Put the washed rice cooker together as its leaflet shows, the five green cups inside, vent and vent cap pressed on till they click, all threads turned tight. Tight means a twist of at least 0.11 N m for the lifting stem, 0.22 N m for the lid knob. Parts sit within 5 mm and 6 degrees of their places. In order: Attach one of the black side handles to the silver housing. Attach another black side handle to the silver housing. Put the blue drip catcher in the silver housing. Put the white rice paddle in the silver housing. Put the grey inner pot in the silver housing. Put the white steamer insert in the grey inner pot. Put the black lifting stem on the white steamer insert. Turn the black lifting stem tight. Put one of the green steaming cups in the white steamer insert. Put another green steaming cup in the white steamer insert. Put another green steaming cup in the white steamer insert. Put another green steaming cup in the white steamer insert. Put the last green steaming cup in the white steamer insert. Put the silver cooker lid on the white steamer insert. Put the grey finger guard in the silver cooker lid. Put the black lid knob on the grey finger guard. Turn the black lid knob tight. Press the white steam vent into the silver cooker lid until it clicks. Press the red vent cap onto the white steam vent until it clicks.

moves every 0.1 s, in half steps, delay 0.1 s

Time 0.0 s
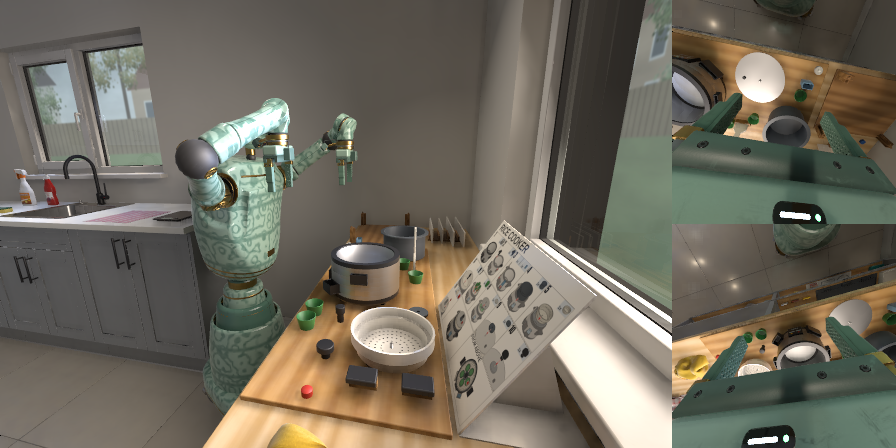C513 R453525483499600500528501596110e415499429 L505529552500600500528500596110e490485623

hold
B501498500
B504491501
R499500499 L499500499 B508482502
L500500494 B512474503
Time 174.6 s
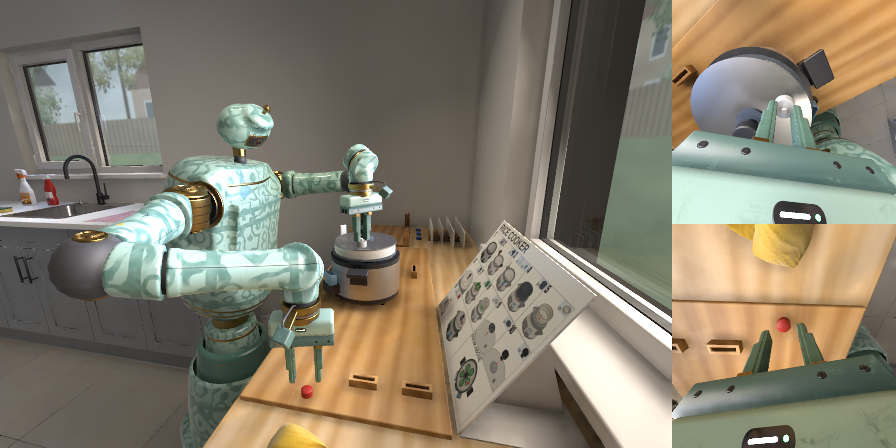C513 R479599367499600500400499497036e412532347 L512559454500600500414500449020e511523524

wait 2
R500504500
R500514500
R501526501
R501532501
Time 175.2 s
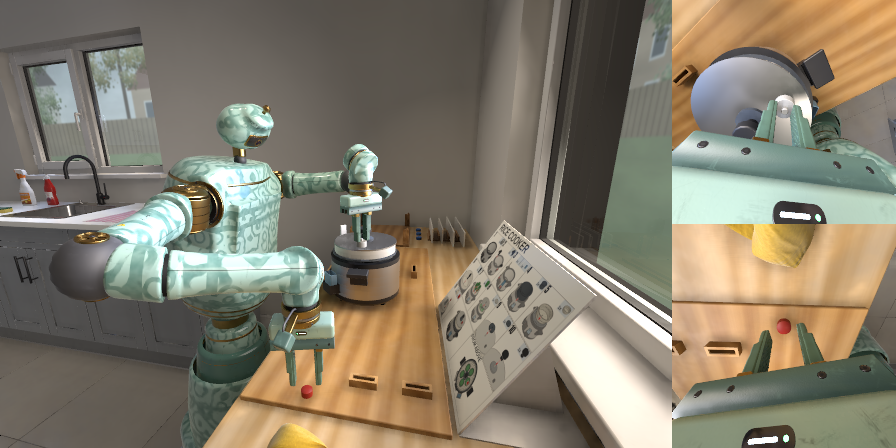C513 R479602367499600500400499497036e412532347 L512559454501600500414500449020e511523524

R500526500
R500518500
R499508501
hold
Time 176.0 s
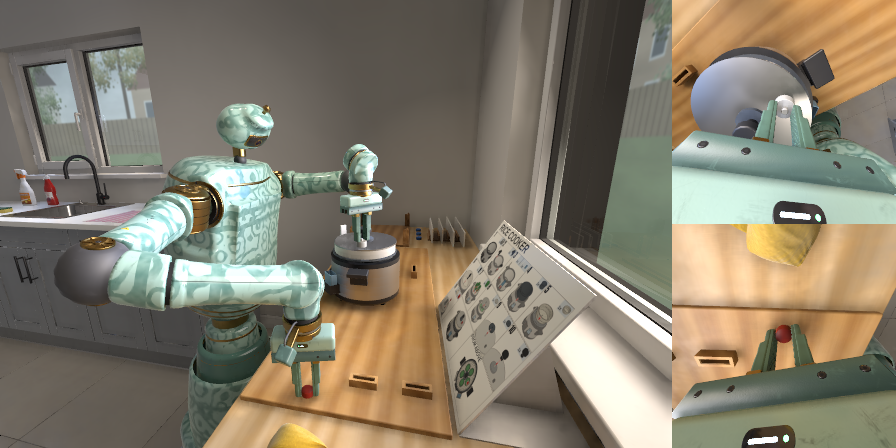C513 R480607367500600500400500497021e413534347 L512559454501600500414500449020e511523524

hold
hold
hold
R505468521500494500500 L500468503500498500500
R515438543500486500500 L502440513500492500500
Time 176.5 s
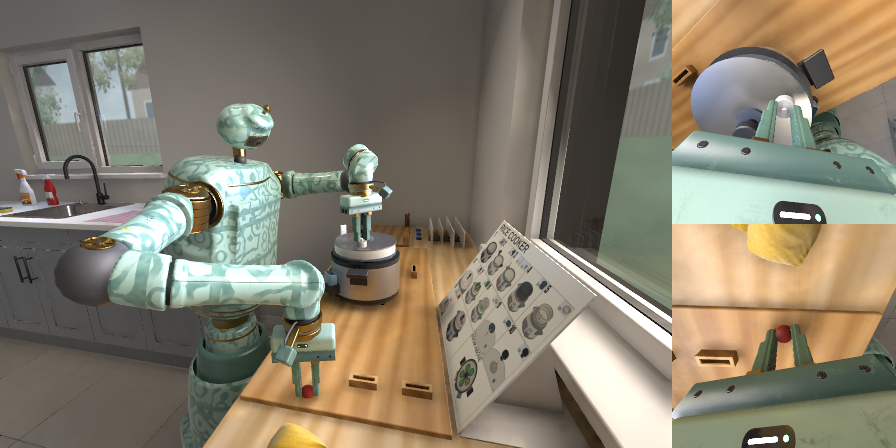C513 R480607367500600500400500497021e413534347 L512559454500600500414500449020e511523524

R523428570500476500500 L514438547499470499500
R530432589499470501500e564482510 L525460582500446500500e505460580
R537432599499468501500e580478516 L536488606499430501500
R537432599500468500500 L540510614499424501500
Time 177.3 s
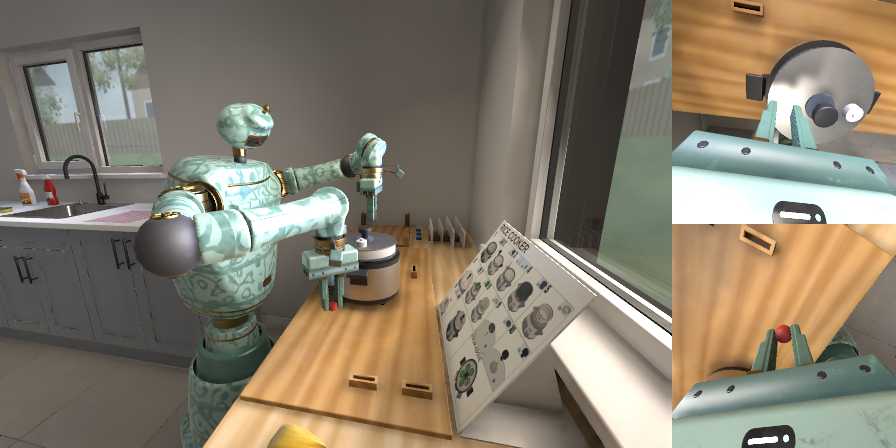C513 R493579401499600499409499458021e439526354 L524551487501600500474500403020e510512557

R534432596500468500500 L538522616501424501500
R533434595501470499500 L537522614500424500500
R533434595501470499500 L537520611500428500500
R534434596501468499500 L533518600501434501500
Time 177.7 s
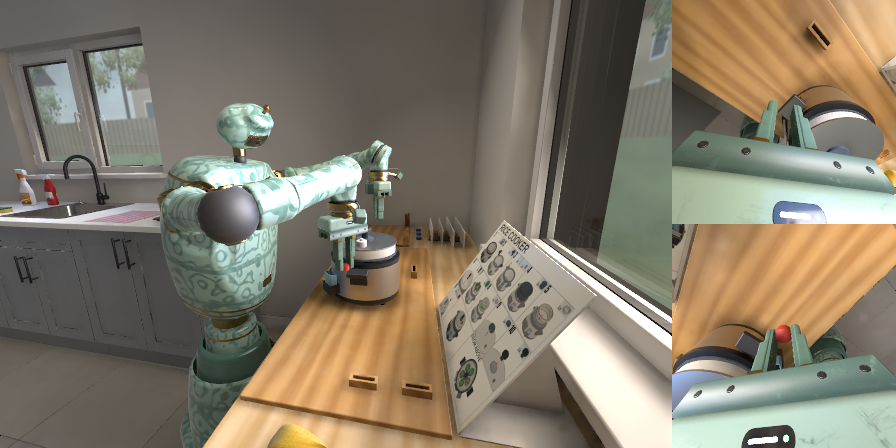C513 R501563424500600499423499436021e460515369 L534557515500600499537499407020e501514582

R534436596501468501500 L524512575501450501500
R534442596500468500500 L514508547501470499500
R533462592501472499500 L507504522501486499500
R530484584501476499500
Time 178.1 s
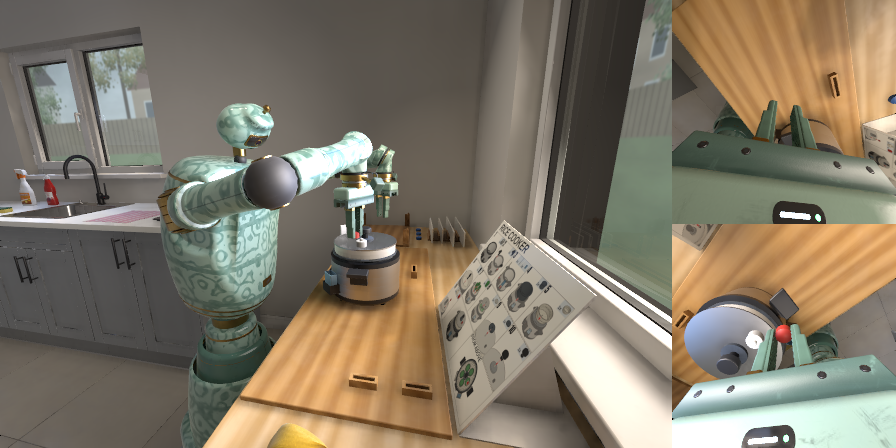C513 R508551442499600498438498422021e470507383 L539559529500600500564500423020e497515588

R519510550501484499500
R507526519
R501524501
R500512497
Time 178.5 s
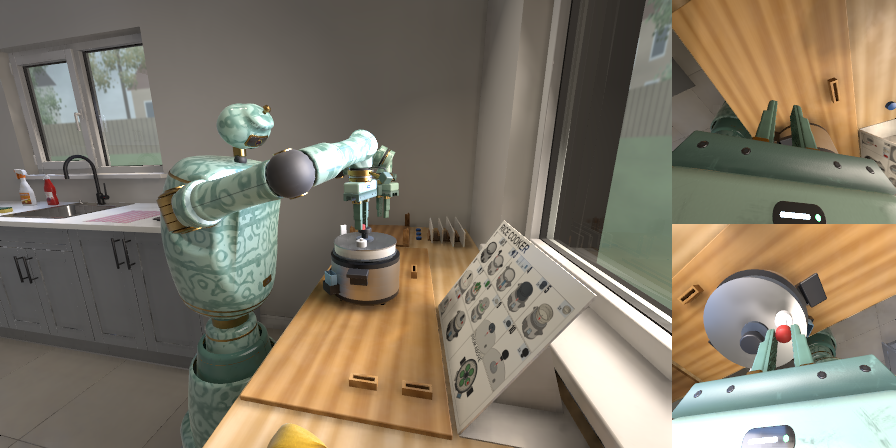C513 R513553454500600499448499414021e475507394 L539559529500600500565500424020e497515588

hold
hold
hold
hold
hold
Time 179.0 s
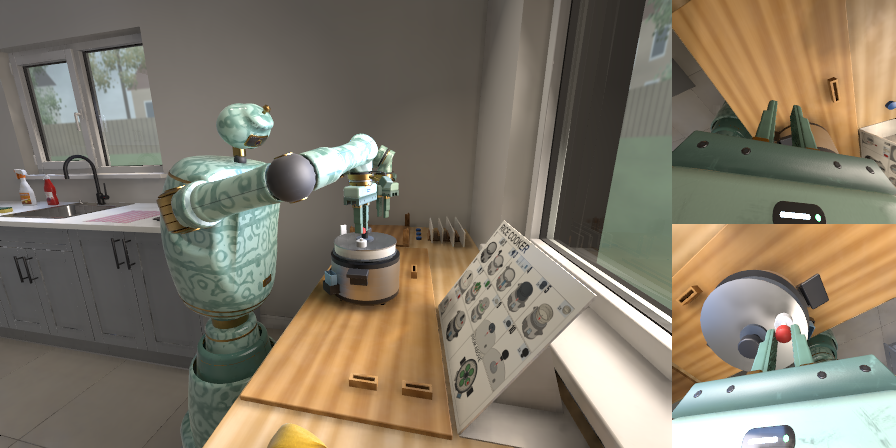C513 R513554454500600499448499415021e475508393 L539559529500600500565500424020e497515588

R499512499
R499522499
R499522501
R497514503
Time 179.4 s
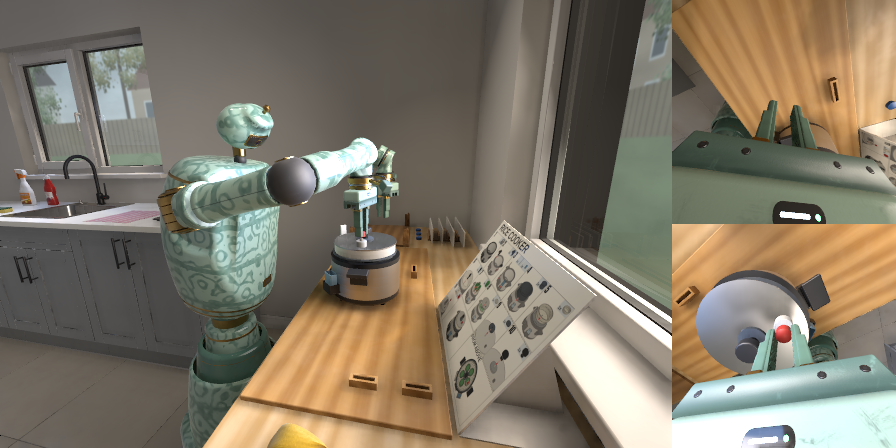C513 R513557454500600499448499415021e476509393 L539559529500600500565500424020e497515588

R496508502
R499506499
hold
hold
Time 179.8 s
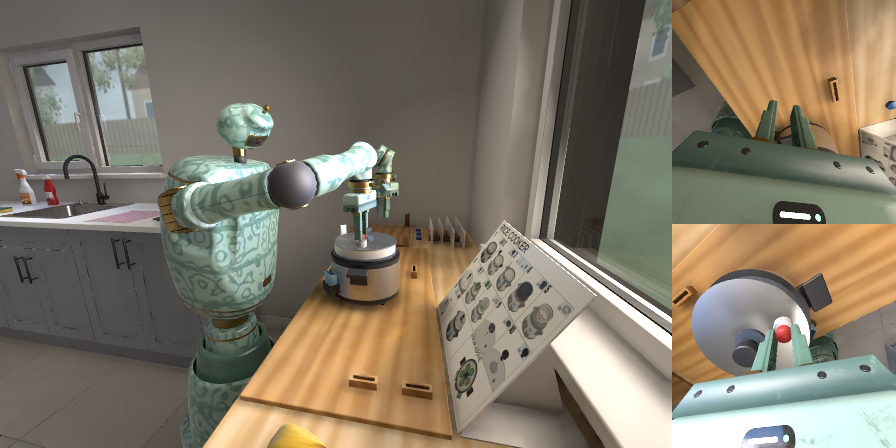C513 R513559454500600499448499415021e476511393 L539559529500600500565500424020e497515588

hold
R500500500
R500504500
R497508500
R497510500
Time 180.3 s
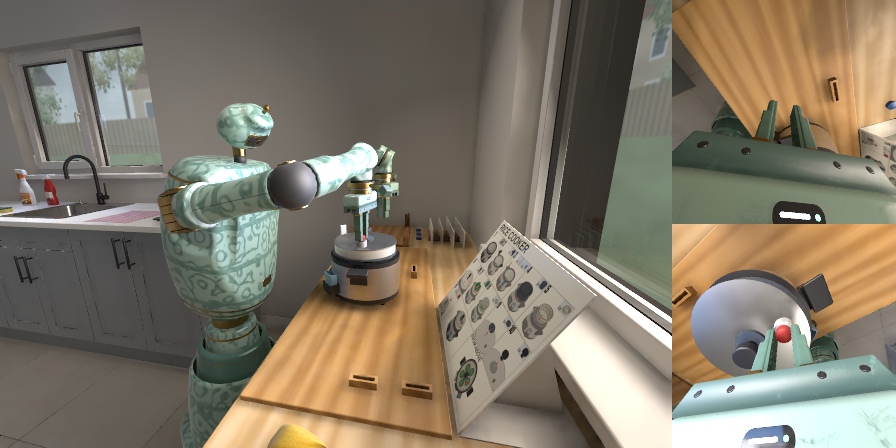C513 R513559454500600499448499415021e476511393 L539559529500600500565500424020e497515588

R499512499
R500514500
hold
hold
hold
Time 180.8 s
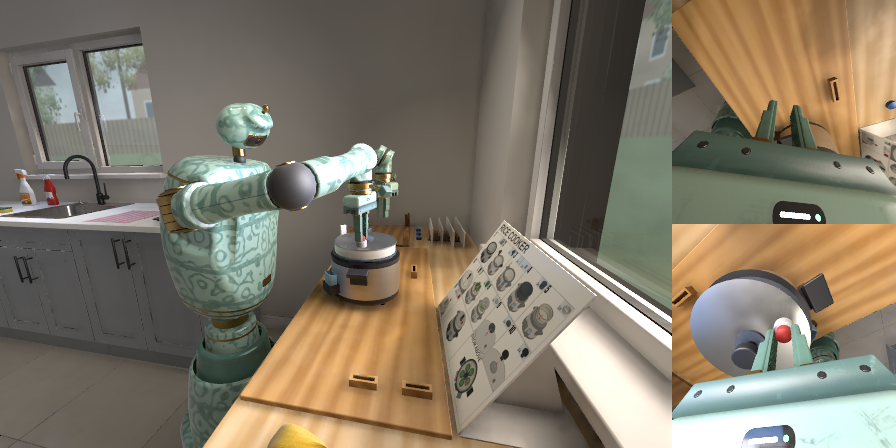C513 R513560454500600499448500415021e476512393 L539559529500600500565500424020e497515588

R499510499
R499508499
R500502500
R499496501 L500498500
R499494501
R497492500
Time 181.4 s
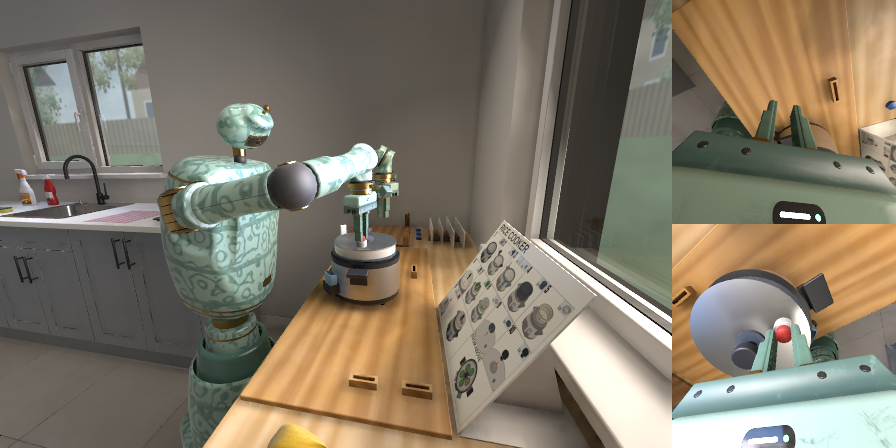C513 R513560454500600499448499415021e476512393 L539559529500600500565500424020e497515588

hold
hold
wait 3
R500500500
R500504500500500500511
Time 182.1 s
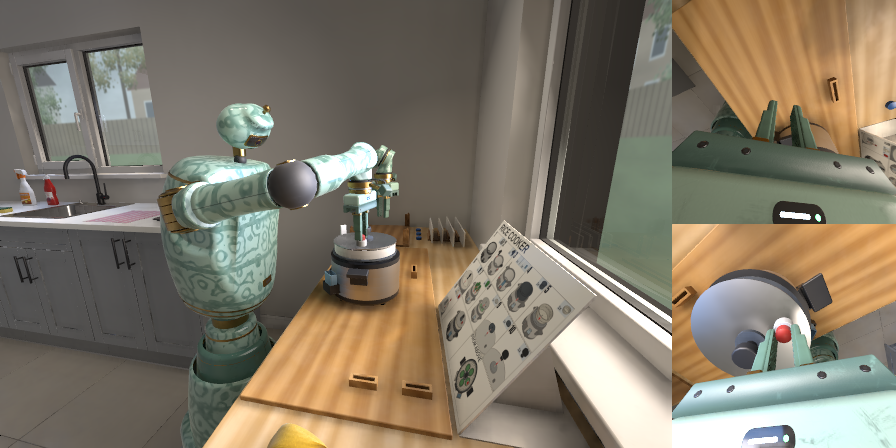C513 R513559454500600499448499415021e476511393 L539559529500600500565500424020e497515588

hold
hold
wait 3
R496464499
R491430492
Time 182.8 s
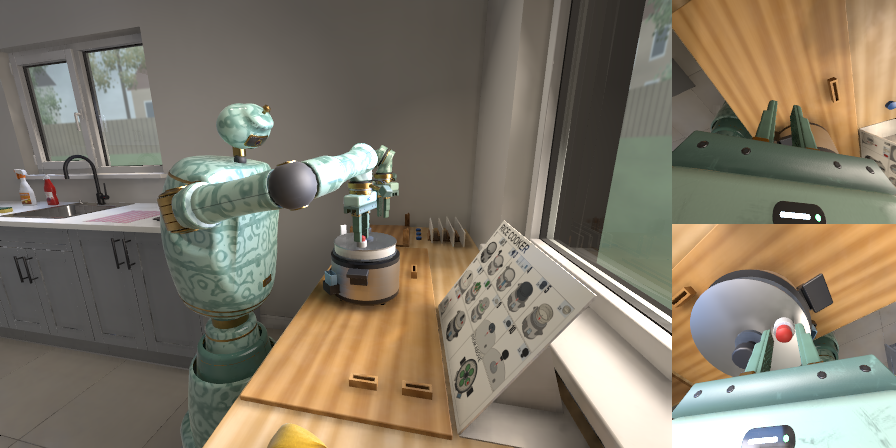C513 R513560454500600499448499415032e476511393 L539559529500600500565500424020e497515588

R468428460
R442446424500500500518
R428468397
R422484389
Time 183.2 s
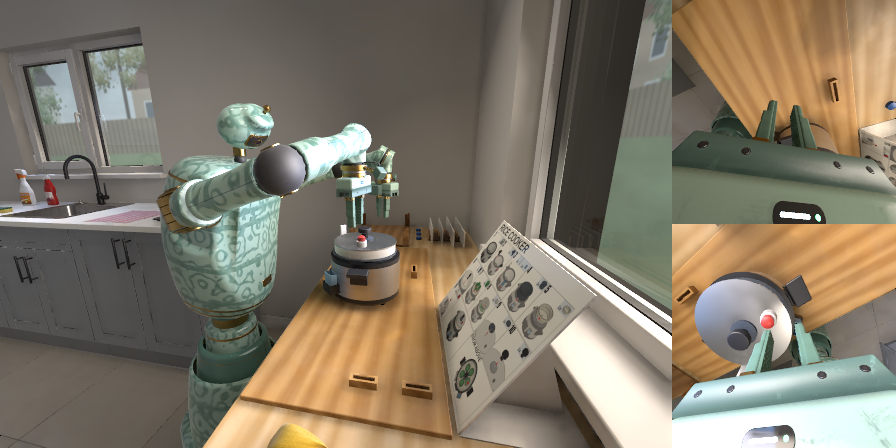C513 R507546446500600499448499415034e470503385 L539559530500600500565500424020e497515588

R421490393
R426490400500500503500
R442492424
R462496449
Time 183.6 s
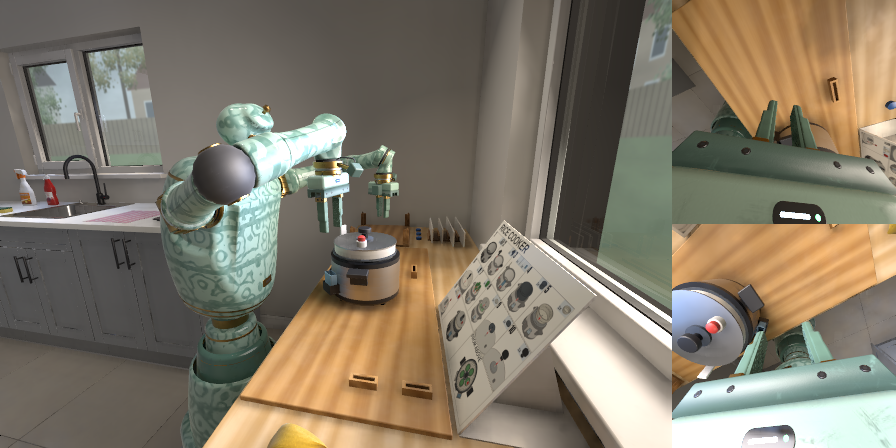C513 R489543421500600500448500415050e448504362 L539559529500600500565500424020e497515588

R482500475
hold
hold
R499498501
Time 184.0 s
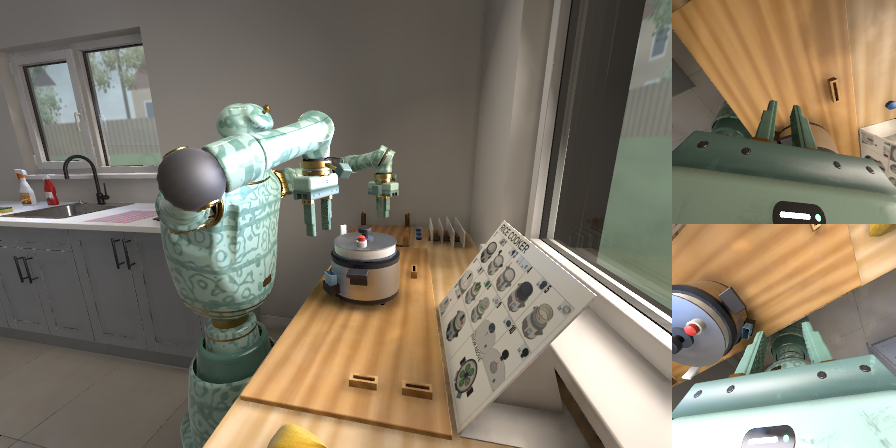C513 R486543417500600500448500415050e444505360 L539559529500600500565500424020e497515588

hold
hold
hold
hold
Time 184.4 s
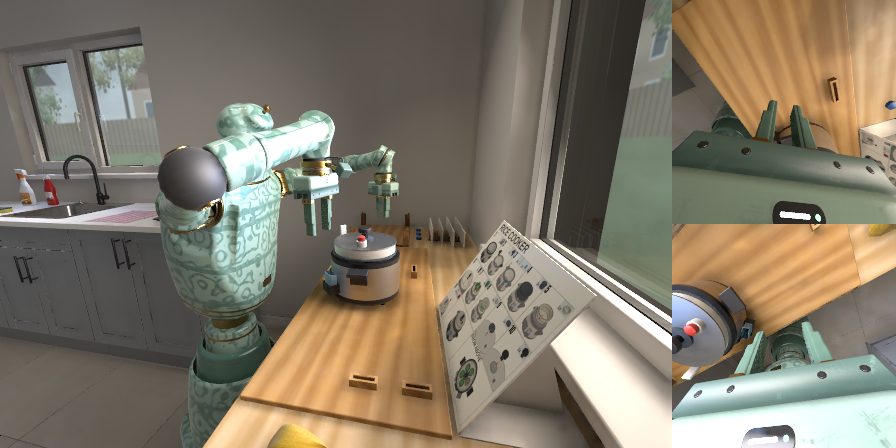C513 R486543417499600500448499415050e445504360 L539559529500600500565500424020e497515588

hold
hold
hold
hold
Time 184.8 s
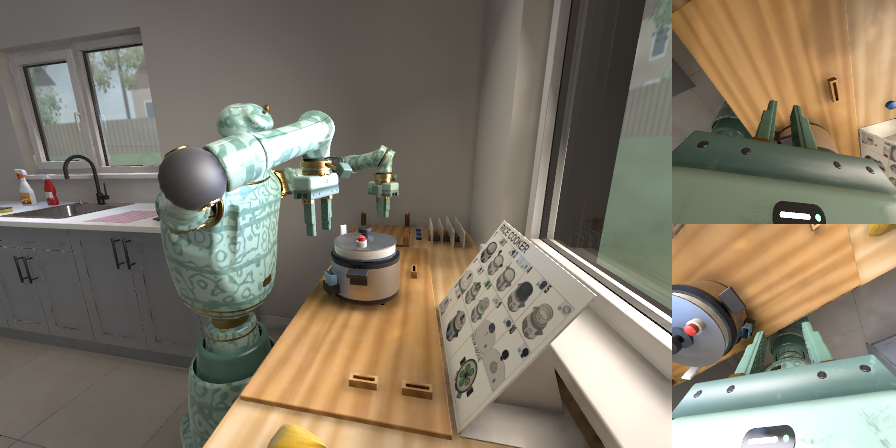C513 R486543417499600500448499415050e445504360 L539559529500600500565500424020e497515588

hold
hold
hold
hold
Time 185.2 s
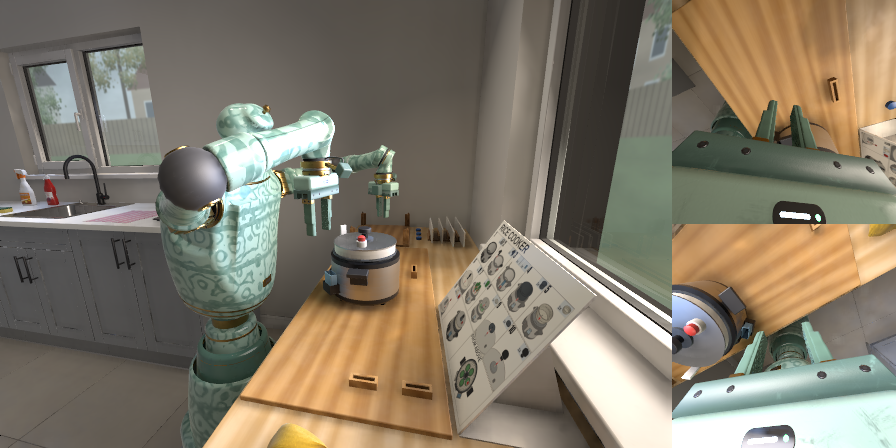C513 R486543417499600500448499415050e445504360 L539559529500600500565500424020e497515588

done
